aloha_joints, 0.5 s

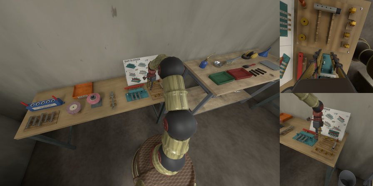R joints 17 22 34 72 0 52 64, 648 -191 81, 0 1 -100, -99 -14 0, 28. Torso joints 213. Camera 50 162 841, 58 -23 -78, -36 -93 0
[0.304, 0.384, 0.592, 1.261, 0.009, 0.905, 1.120, 0.21, 0.213]

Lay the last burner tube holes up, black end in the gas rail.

[0.446, 0.507, 0.530, 1.136, 0.002, 0.963, 2.093, 0.22, 0.213]
